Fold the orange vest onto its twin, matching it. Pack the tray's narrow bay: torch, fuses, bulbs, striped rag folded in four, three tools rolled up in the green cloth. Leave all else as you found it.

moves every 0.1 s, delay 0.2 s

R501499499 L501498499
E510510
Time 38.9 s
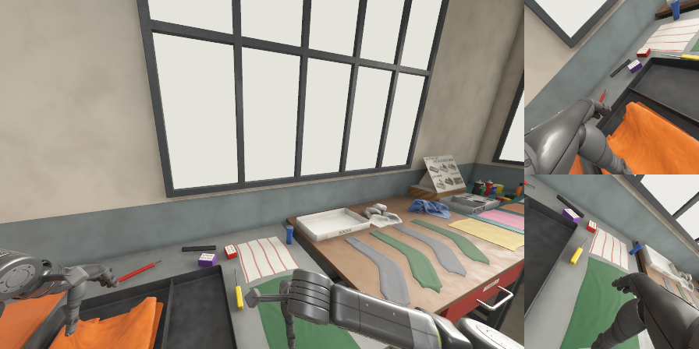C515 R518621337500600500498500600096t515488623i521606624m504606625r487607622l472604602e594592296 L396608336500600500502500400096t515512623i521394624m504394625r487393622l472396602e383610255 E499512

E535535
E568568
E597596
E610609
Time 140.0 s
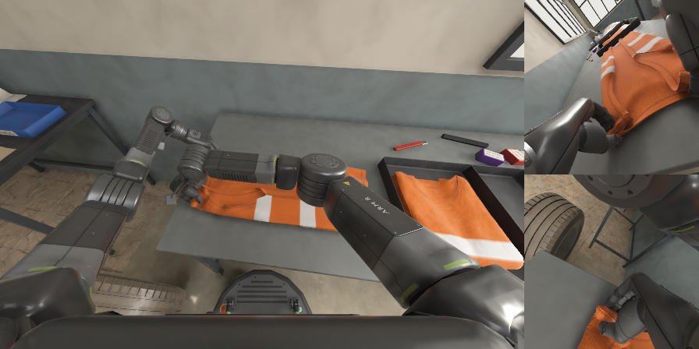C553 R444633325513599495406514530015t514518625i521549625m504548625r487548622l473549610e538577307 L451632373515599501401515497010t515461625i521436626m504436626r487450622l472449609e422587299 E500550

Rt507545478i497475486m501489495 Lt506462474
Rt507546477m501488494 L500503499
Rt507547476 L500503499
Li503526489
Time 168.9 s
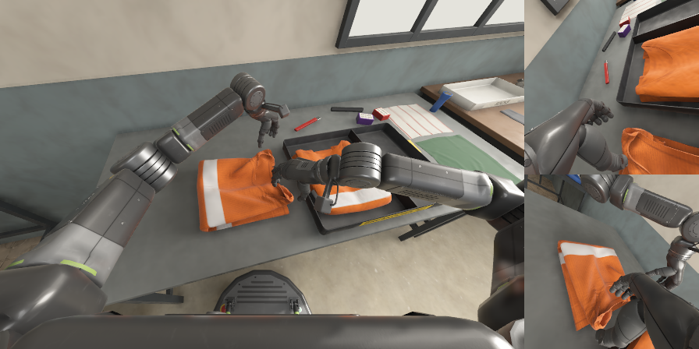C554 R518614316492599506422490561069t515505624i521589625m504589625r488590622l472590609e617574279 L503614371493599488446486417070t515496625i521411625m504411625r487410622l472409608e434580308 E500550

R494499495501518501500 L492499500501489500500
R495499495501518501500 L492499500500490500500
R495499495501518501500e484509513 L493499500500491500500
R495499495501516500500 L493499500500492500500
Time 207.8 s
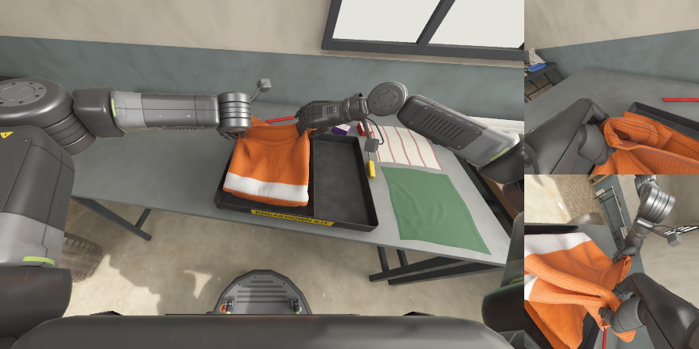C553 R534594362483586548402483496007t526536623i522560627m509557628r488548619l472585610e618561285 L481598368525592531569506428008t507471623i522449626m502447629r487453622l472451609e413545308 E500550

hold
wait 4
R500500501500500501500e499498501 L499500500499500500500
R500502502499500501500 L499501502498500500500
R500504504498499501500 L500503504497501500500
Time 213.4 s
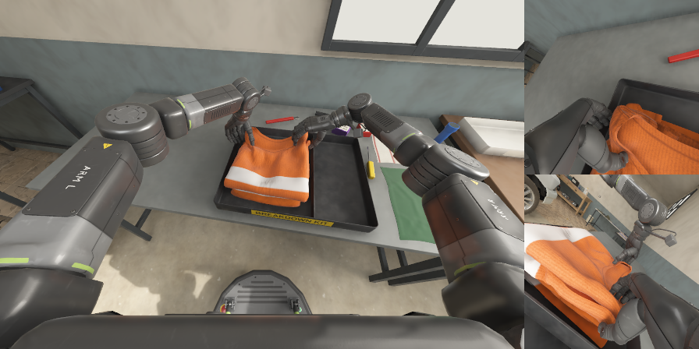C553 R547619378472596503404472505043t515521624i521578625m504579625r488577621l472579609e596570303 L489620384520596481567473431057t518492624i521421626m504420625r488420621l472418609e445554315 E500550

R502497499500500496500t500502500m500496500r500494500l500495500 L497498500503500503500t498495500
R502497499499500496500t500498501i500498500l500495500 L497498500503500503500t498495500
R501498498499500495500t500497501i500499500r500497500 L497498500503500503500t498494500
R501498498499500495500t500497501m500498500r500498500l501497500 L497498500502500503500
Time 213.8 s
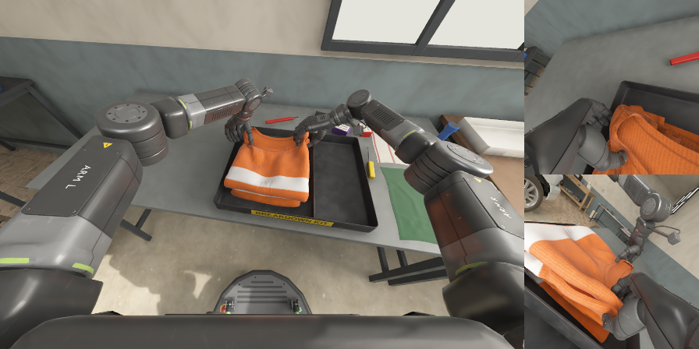C553 R548618378477597503403476506030t516529623i521573625m504575625r488572621l472574609e596568303 L488620385517597484568477430054t516489624i521421626m504420625r488420621l472418609e446554315 E500550

R501498499499500496500r500498500 L497498500502500503500t499494500
R501498499t500498500
Rt500498500 Lt499495500
R500499499500500499500 Lt499495500
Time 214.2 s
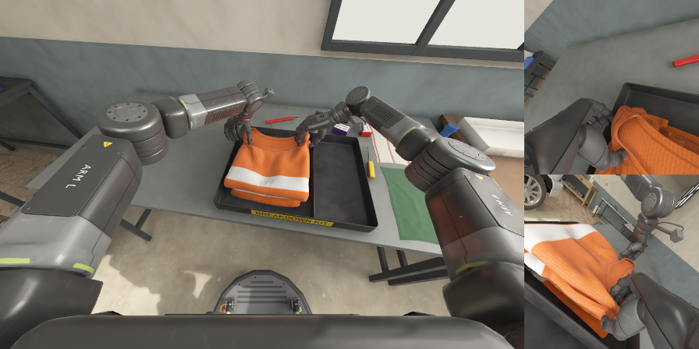C553 R549618377482598501402482506032t516526624i521573625m504573625r488569621l473570609e596567304 L487620385513598487569482430051t515487624i521421626m504420625r488420621l472418609e446553315 E500550

hold
Lt499495500
hold
Rt500499501i500500501
R498498499
hold
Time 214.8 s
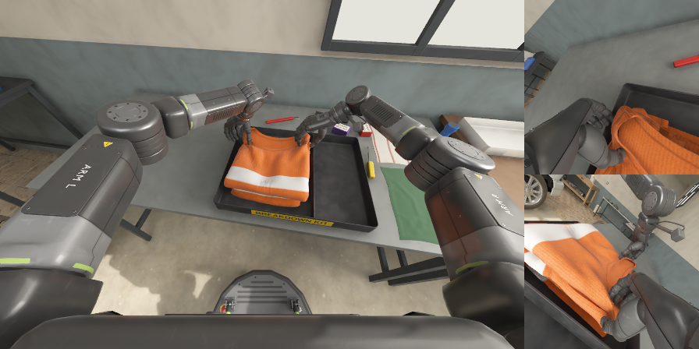C553 R549618377483599501402483506034t515524624i521573625m504573625r488568621l473570609e596566304 L487619385513598487569482430050t515485625i521421626m504420625r488420621l472418609e446553315 E500550

Rr500499500l500499500
R498499498t500501500i500499500m500498501l500498500
Rr500499500
Rm500498500r500499500 Lt500497499
Rt500501500i500499500r500498500l500499500
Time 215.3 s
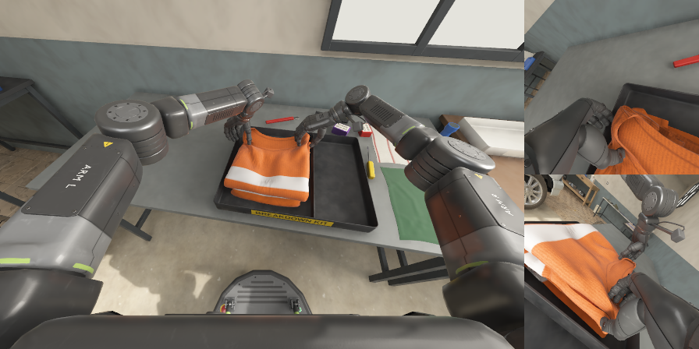C553 R549618377483599501402483506034t515524625i521573626m504572625r488568621l473569609e596566304 L487620386513598487569482430050t515485625i521421626m504420625r488420621l472418609e446553315 E500550

L498499500501500500500
R502499499500500499500t500501500 L497498501501500501500
R505498498500500498500t500501500i500499500m500498500l500499500 L495497502502500502500
R508497498500501496500 L492496504503501503500
R511496497500502495500t500501500 L489496506504502503500
R514495497500503494500t499495500i500502500m500503500r499509500l500509500 L486494508505503504500
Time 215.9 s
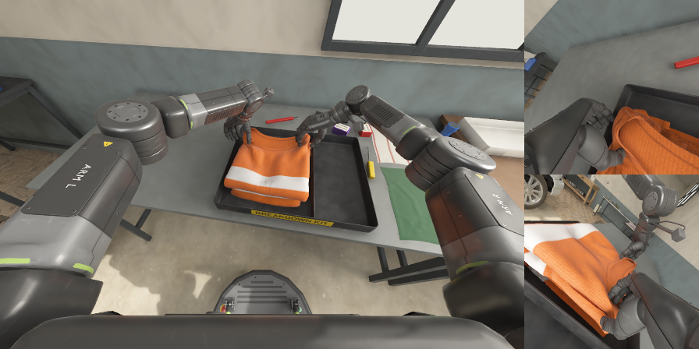C553 R550618377484599501401484506032t515525625i521572626m504572625r488566621l473568609e596566304 L486619386511599488569484430050t515486624i521421626m504420625r488420621l472418609e446553315 E500550

R517493496500504494500t499489500i500508500m500510500r500513500l500515500 L483491508505504505500t500497500
R517490495500505494500i500509499m500511499r500512500 L483488506505505504500
R516487494499507495500i500506499l500506500 L483485503504506503500t500502501
R513485492499509496500i500501500m500501500e519487490 L483483500503507502500
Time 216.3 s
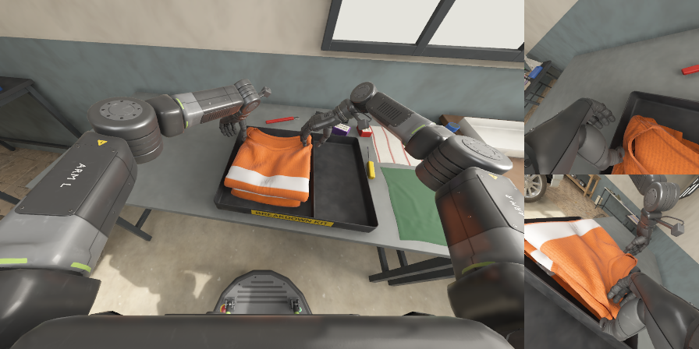C553 R557616376492600501401492511045t515518625i521578626m504578626r488576621l472579609e602563301 L480617390505600494567493426047t515483624i521421626m504420625r488420621l472418609e442551315 E500550

R511483491500511497500i500499500m500498500 L484482498503508502500t500503500
R510481489500512498500i500498500 L485482497502508502500e481485496
R508480489499513498500 L487481496502509501500e480484495
R507480489499513499500 L488480495501509501500e480487494
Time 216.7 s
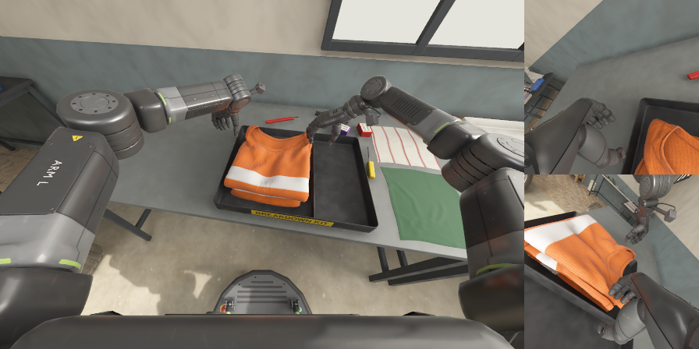C553 R555614374498600501403498522051t514514625i521580625m504580625r488580621l472582609e605561298 L466614391501600499560498420050t515485624i521421626m504420625r488420621l472418609e426549313 E500550

R505480488499513499500 L489481494501509501500
R503482489500512499500 L491481494501508500500
R501484491500511499500 L493485493500507500500
R500488493500508500500 L495488494500506500500
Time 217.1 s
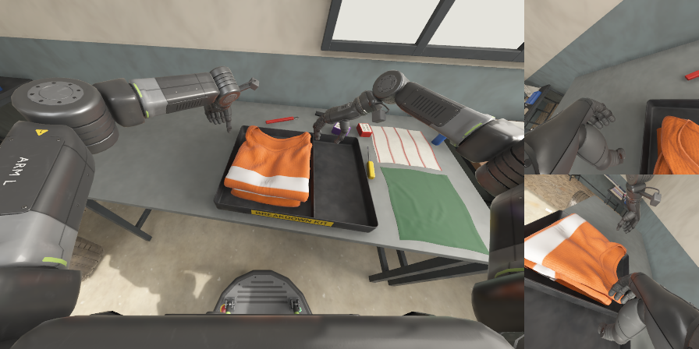C553 R565604370499600500408499538050t514514625i521579625m504580625r488580621l472582609e617554291 L470604390500600500550500413050t515486624i521421626m504420625r488420621l472418609e427542311 E500550

R500490495500506500500 L497491495500504500500
L497495497500502500500
R499497498
L499499499
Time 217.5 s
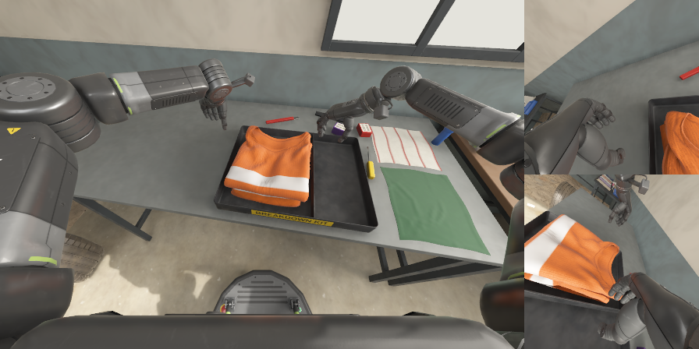C553 R566599367500600500413500550050t514514625i521579625m504580625r488580621l472582609e621552288 L468599388499600501543501410050t515486624i521421626m504420625r488420621l472418609e422540310 E500550

hold
hold
B501499500
B502493498
B504484496
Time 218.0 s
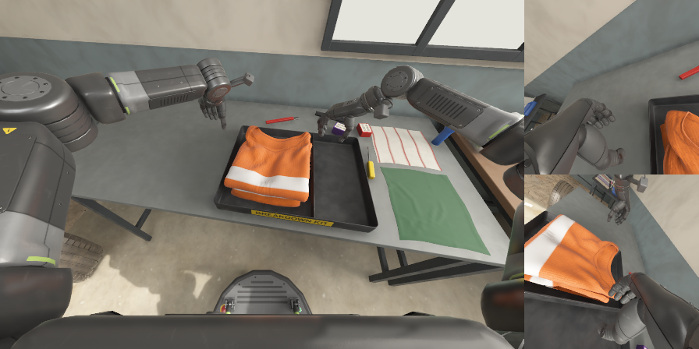C553 R566599367500600500414500550050t514514625i521579625m504580625r488580621l472582609e621551287 L468599387499600500542501409050t515486624i521421626m504420625r488420621l472418609e421539309 E500550

B507475494
B510468492
B511460490
B513454489
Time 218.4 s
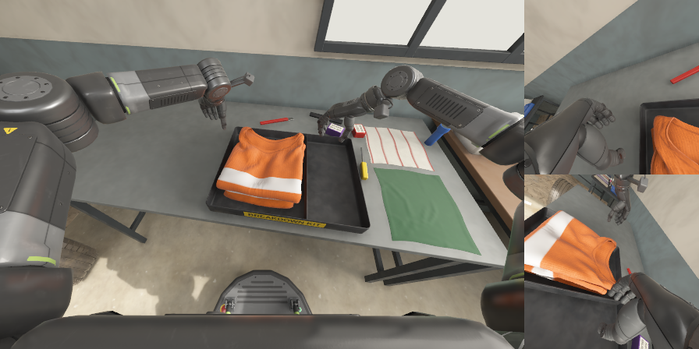C554 R563602367501600500413500549050t514514625i521579625m504580625r488580621l472582609e618555288 L464602386500600501544501410050t515486624i521421626m504420625r488420621l472418609e418543306 E500550

B515449487
B516444486
B516440485
B517438485
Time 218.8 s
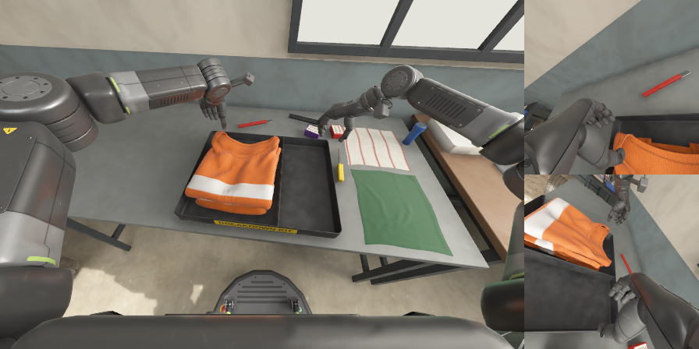C553 R568601368500600500414500551050t514514625i521579625m504580625r488580621l472582609e624553288 L471601389500600500542501409050t515486624i521421626m504420625r488420621l472418609e424541312 E500550

B517437484
B517438484
B517441485
B516443486
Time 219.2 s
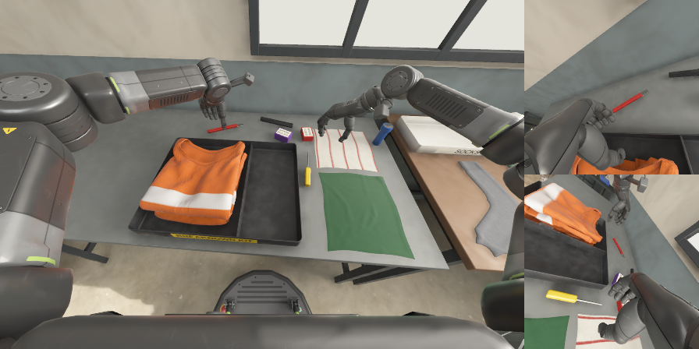C553 R569600368500600500414500551050t514514625i521579625m504580625r488580621l472582609e623552288 L471600390499600500541501409050t515486624i521421626m504420625r488420621l472418609e423540313 E500550

B515447487
B514452488
B512458489
B510464491
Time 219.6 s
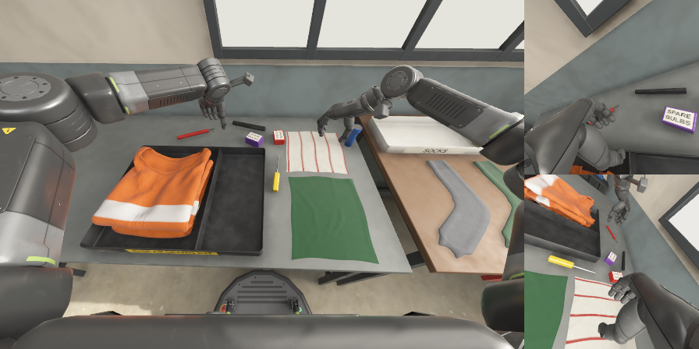C553 R567602373500600500414500552050t514514625i521579625m504580625r488580621l472582609e621555292 L469602395499600500541501409050t515486624i521421626m504420625r488420621l472418609e421543317 E500550

B508472493
B506480495
B503489497
hold
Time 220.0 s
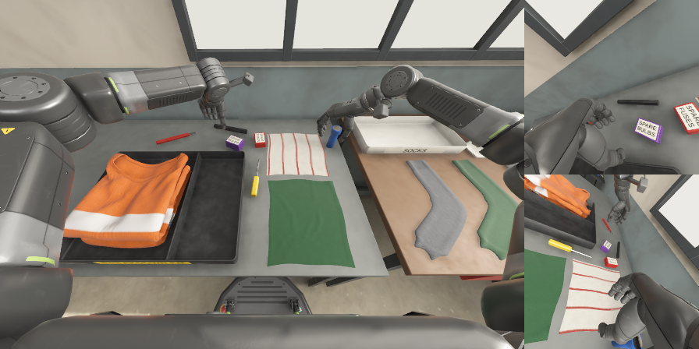C553 R561597371500600500413500550050t514514625i521579625m504580625r488580621l472582609e617549291 L463597391499600500543501410050t515486624i521421626m504420625r488420621l472418609e416537312 E500550

hold
hold
hold
hold
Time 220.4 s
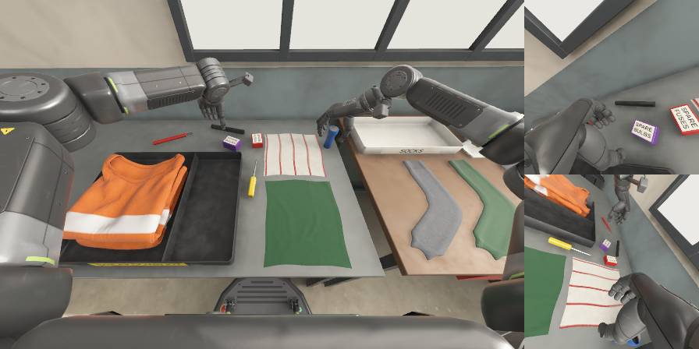C553 R558597370500600500413500549050t514514625i521579625m504580625r488580621l472582609e615549291 L460597390500600501543501410050t515486624i521421626m504420625r488420621l472418609e415537311 E500550

hold
hold
hold
hold
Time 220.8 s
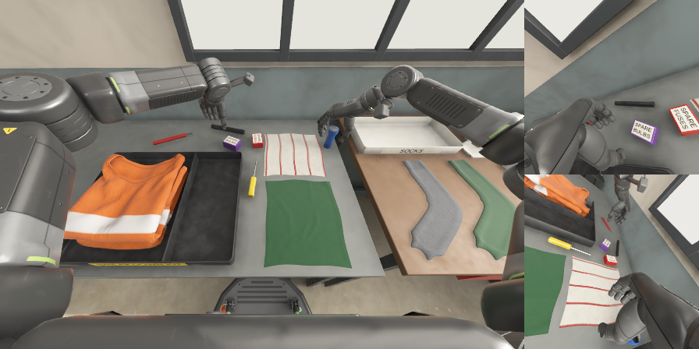C553 R560597371500600500413500550050t514514625i521579625m504580625r488580621l472582609e616549291 L461597390499600500543501410050t515486624i521421626m504420625r488420621l472418609e416537312 E500550

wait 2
Ri500501501
Rt500495501i501506502m500503501r500497499l500499500
Rt500486501i501513501m501511502r500482491l502488499
Rt501479499i502521499m502520501r502463470l505468488
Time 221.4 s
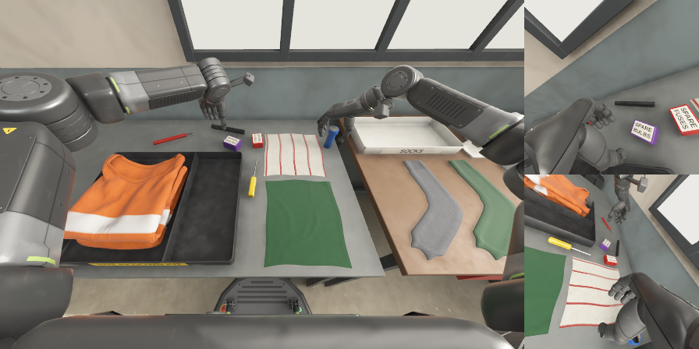C553 R560597371500600500413500550051t514514625i521580626m504580625r488579621l472582609e616549291 L461597390499600500543501410050t515486624i521421626m504420625r488420621l472418609e416537312 E500550

Rt501480497i502519497m502521499r502467453l506461467
Rm501515498r502483462l504473455
Rr501497478l502491469
Rl500499487
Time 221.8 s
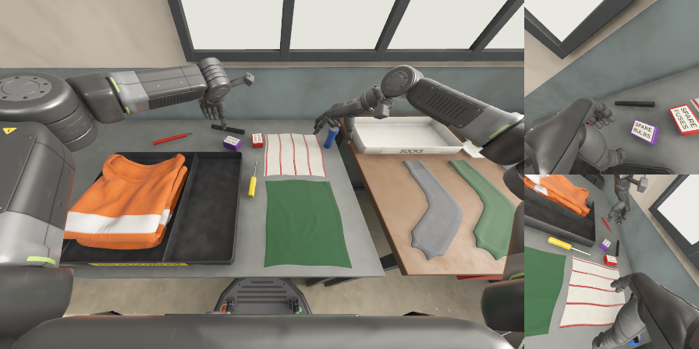C553 R560597371500600500413500550096t515490623i523602625m506604625r490540575l478539576e616549291 L461597390499600500543501410050t515486624i521421626m504420625r488420621l472418609e416537312 E500550

Rt500499500m500501500r500501496l501500498
Rr500500498l501500498
hold
Rr500500499l500500498
hold
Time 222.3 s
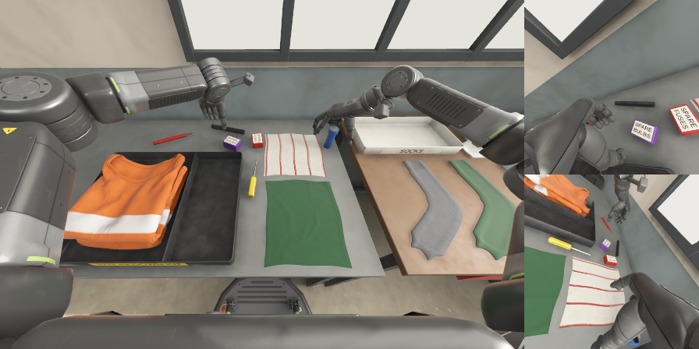C553 R560597371500600500413500550096t515487623i523601626m506607625r490540566l479538562e616549291 L461597390499600500543501410050t515486624i521421626m504420625r488420621l472418609e416537312 E500550

R499499499501500499500t500510502i501498500m500494501l500501498 L497498499
R499499499503500498500t500516502i501492500m500489501 L491497498500501500500
R499499499506501497500i500493499m500488500 L484495498500502500500
R498499499508501496500t500504500i500495499m500490500 L476494497500504500500
R498501499510501494500t500502500i500500499m500496500 L468492496500505499500
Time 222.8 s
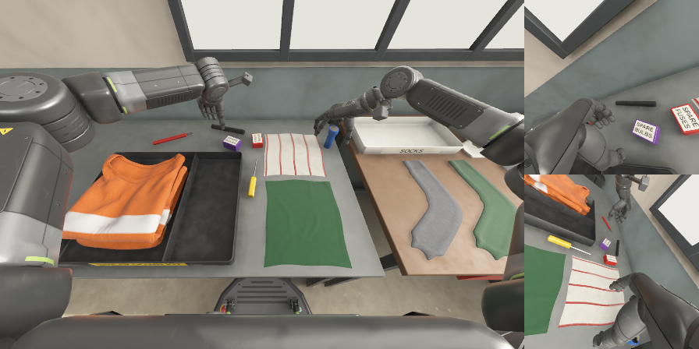C553 R560597371502600503413500550082t515500625i524594627m506598626r490540566l479539560e616549291 L459596390499600500542501409050t515486624i521421626m504420625r488420621l472418609e415537311 E500550

R498502500513502492500t500502500 L460490495500505499500
R499503501515502491500t500516500i500494500m500494499r500500498l500500498 L455489494500506500500e466497480
R499504501516502490500t500499500i500499500m500500499r499500500l500499500 L452489493500507500500e466497478
R499505502515501490500t500512499i500492500m500492499r500500499l500500499 L451491492500507500500e467498476
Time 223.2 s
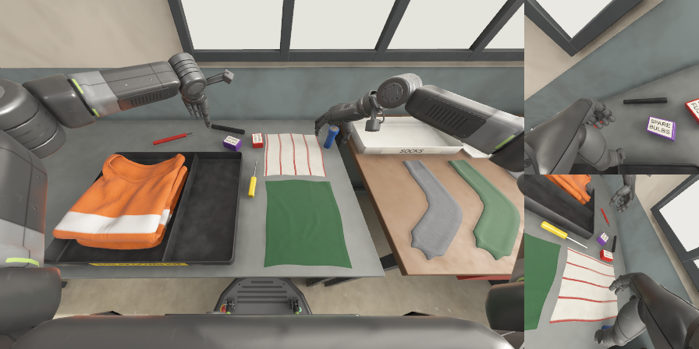C553 R560598372512597521415500552069t515507625i524591626m506591625r490540565l479539559e619549287 L444593388500600500535500406050t515486624i521421626m504420625r488420621l472418609e401537304 E500550

R499505503515501491500t500493499i500501499m500501500r500500501l500500501 L450491491500507500500e467500473
R499506503515501491500i500502500 L450493490500507500500e470502474
R499508503514502491500 L450496489500507500500e473504475
R500508504514502491500 L450497489500507500500e474505473
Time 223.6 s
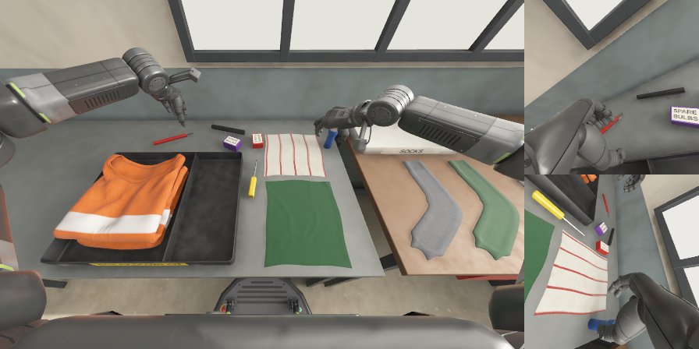C553 R560600374523590537415500553063t515509625i524588625m506588625r490540565l479539559e621549286 L427590386500600500527500404050t515486624i521421626m504420625r488420621l472418609e391536297 E500550

R500507506514501491500 L451497488500506500500e477504473
R501509506513501491500 L452499487500506500500
R502509507513501491500 L452498485500506500500
R502510507512501492500 L452500484500506500500
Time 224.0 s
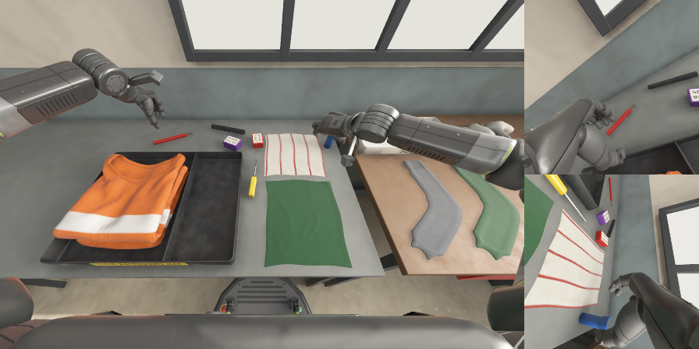C553 R561604377536576554417500555071t515504624i524590626m506590625r490540566l478539560e621553286 L405589381500600500517500401050t515486624i521421626m504420625r488420621l472418609e379538283 E500550

R503511508512501492500 L452499482500506500500
R504512509512501492500 L453499481500506500500
R504513510511501492500 L454499480500506500500
R504512510510500493500 L458499481500505500500
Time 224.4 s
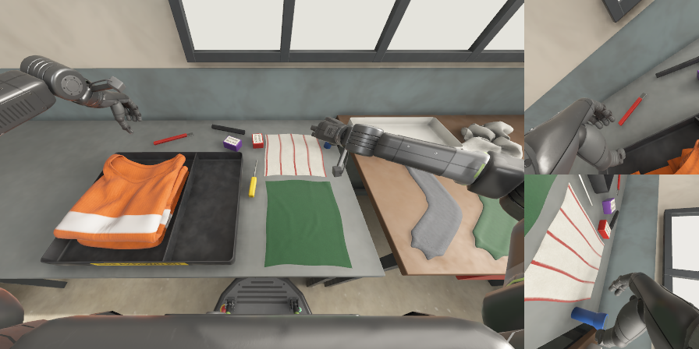C553 R562608381544564564417500556071t515504624i524590626m506590625r490540566l478539560e620558287 L388590375500600500509500400050t515486624i521421626m504420625r488420621l472418609e373541276 E500550

R504511509509500494500 L464499483500504500500
R504510507507500496500 L471498485500504500500
R503507505505501497500 L478498489500503501500
R503504503503501498500 L486498492500502501500
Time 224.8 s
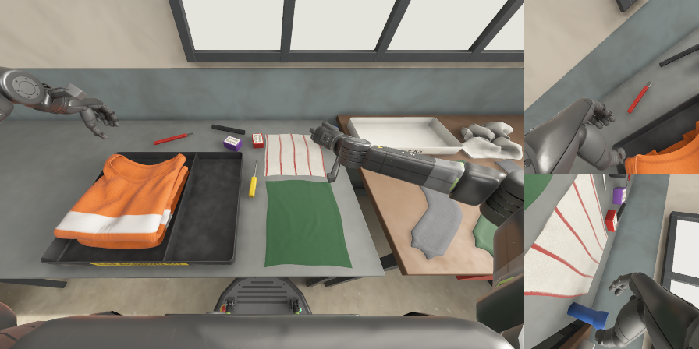C553 R563613385549550571418500557071t515504624i524590626m506590625r490540566l478539560e617566288 L371590368501600500502500400050t515486624i521421626m504420625r488420621l472418609e369544265 E500550

R501501501 L494498496
hold
hold
R501499499
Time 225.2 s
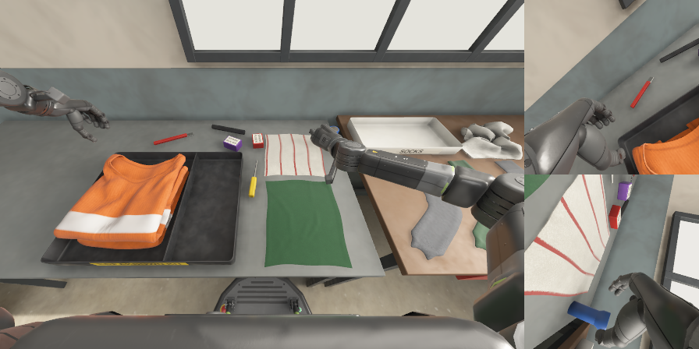C553 R564614387551547572418500558071t515504624i524590626m506590625r490540566l478539560e616568289 L367590366500600500500500400050t515486624i521421626m504420625r488420621l472418609e368544264 E500550

hold
hold
R502499499
R503499500 L502498499
R503499500
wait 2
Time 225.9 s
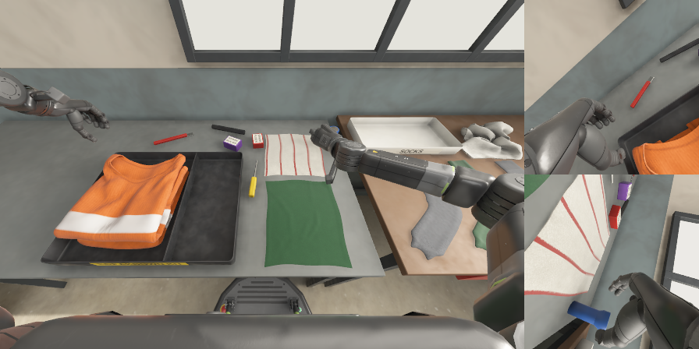C553 R564614387551547572418500558071t515504624i524590626m506590625r490540566l478539560e616568289 L367590366500600500500500400050t515486624i521421626m504420625r488420621l472418609e368544264 E500550

hold
R502500500501500499500
R503502502502500499500
R504505504503499498500
R505507506504499497500
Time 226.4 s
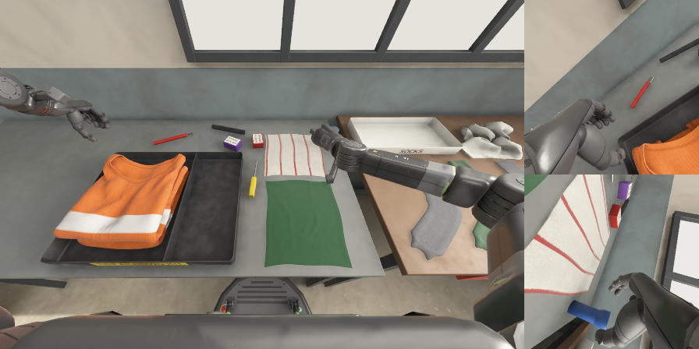C553 R565614387551547572418500558071t515504624i524590626m506590625r490540566l478539560e616568288 L367590366500600500500500400050t515486624i521421626m504420625r488420621l472418609e368544264 E500550

R507508508505500497500e497506502
R508509509505500497500 Le499495500
R510508511504500498500
R510507511
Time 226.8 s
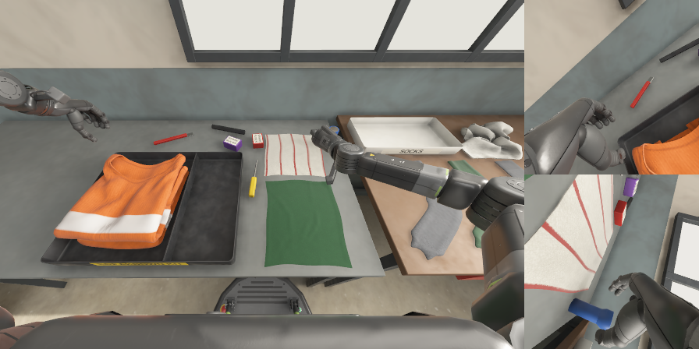C553 R567617390552540575418500557071t515504624i524590626m506590625r490540566l478539560e615571289 L367590366500600500500500400051t515486624i521421626m504420625r488420621l472418609e368544264 E500550

R510506512
R509506512
R509505511
R508504508
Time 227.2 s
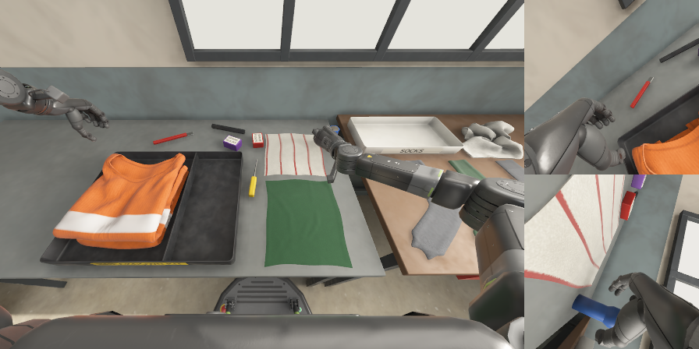C553 R570619394553538576418500557071t515504624i524590626m506590625r490540566l478539560e614572290 L367589366500600500500500400050t515486624i521421626m504420625r488420621l472418609e368542264 E500550

R506502506
R505501504
R503500502
hold
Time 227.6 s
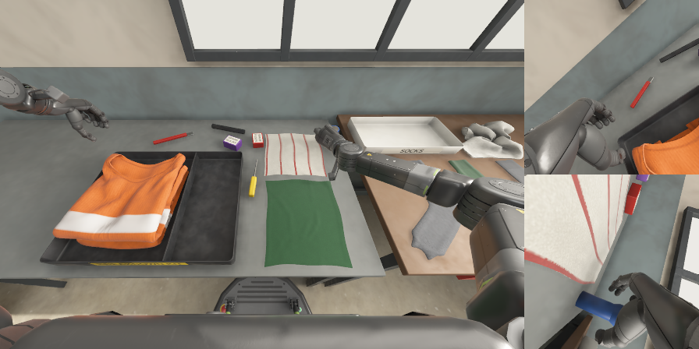C553 R573621398553538576418500557071t515504624i524590626m506590625r490540566l478539560e612573290 L367589366500600500500500400050t515486624i521421626m504420625r488420621l472418609e368542264 E500550

hold
Rt500504500i500498499m500497500
Rt500506500i500496499m500495500
Rt500506500i500495500m500495500
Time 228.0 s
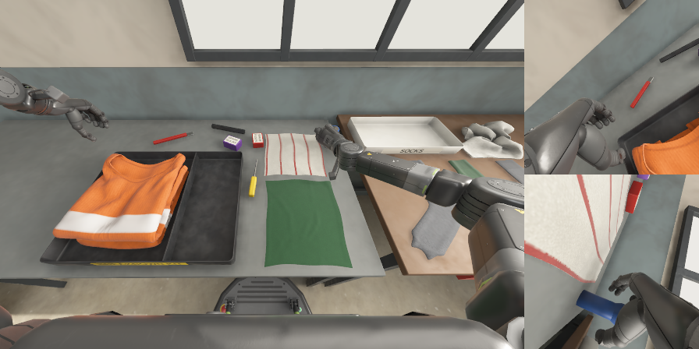C553 R573622399553538576418500557071t515504624i524590626m506590625r490540566l478539560e612573291 L367589366500600500500500400050t515486624i521421626m504420625r488420621l472418609e368542264 E500550

Rt500505500i500493500m500495500
Rt500505500i500494500m500495500
Rt500504500i500495500m500495500
Rt500504500i500495500m500495500
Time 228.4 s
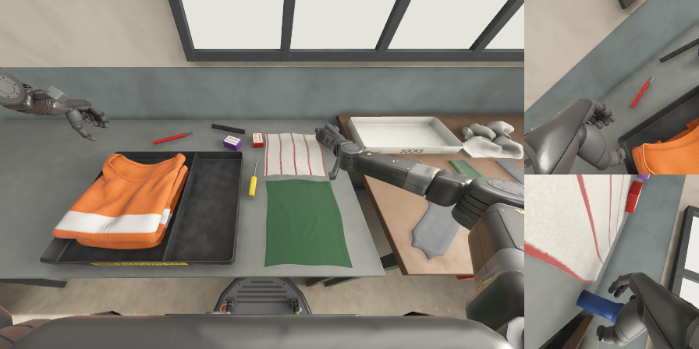C553 R573622399553538576418500557059t515510624i524584625m506584625r490540566l478539560e612573291 L367589366500600500500500400050t515486624i521421626m504420625r488420621l472418609e368542264 E500550

Rt500504500i500495500m500495500
Rt500504500i500495500m500496500
Rt500504500i500496500m500496500
Rt500504500i500496500m500496500
